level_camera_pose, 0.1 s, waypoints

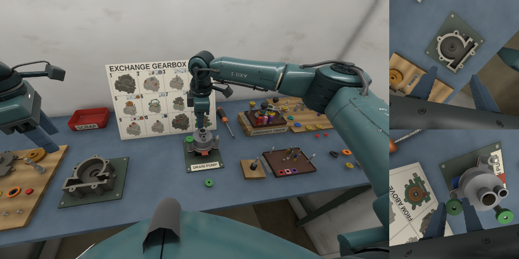R 20 377 424, 0 100 -1, 5 -1 -100, 28. L -340 268 242, 0 100 1, 55 1 -83, 58. Base. Head -9 45. Camera 1354, 0 70 71, 100 0 0
R505594356500600499505499400028 L415567310500600501555501417058 B500500500 E500500

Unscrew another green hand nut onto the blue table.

R505594356500600499555499417000 E499500
